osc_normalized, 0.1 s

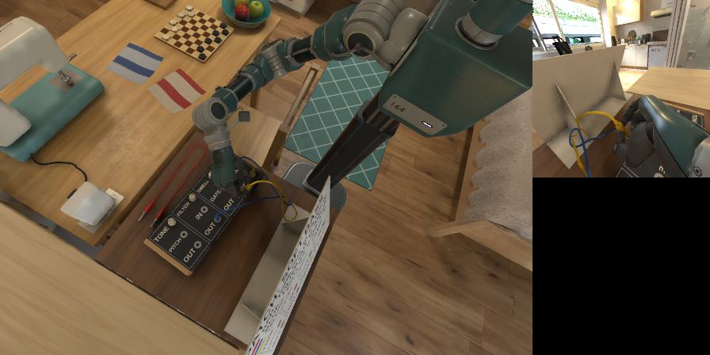R 409 -217 148, -10 69 -71, 94 31 16, 2, tips 17 34 106, 18 58 108, 7 45 63, -10 43 56, -22 42 51. Base. Camera 616 -125 796, -38 -10 -92, -55 83 13

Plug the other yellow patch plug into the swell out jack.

[0.009, -0.037, -0.053, 0.072, 0.069, -0.054, 1.00, 0.000, 0.000, 0.000, 0.000, 0.000, 0.000, 0.000, 0.000, 0.000, 0.000, 0.000, 0.000, 0.000, 0.000, 0.000, 0.000, 0.000, 0.000]
